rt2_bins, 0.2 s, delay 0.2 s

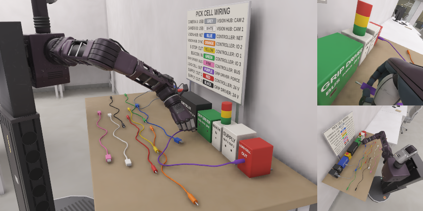R 324 -622 34, 34 -16 -93, -42 -91 0, 3, tips 17 25 91, 16 44 93, 6 38 52, -8 34 48, -18 34 44. Base. Camera -356 -1210 417, 63 72 -30, 75 -67 -2

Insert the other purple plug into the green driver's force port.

0 129 127 128 128 128 128 255 128 128 128 128 128 128 128 128 128 128 128 128 128 128 128 128 128 128
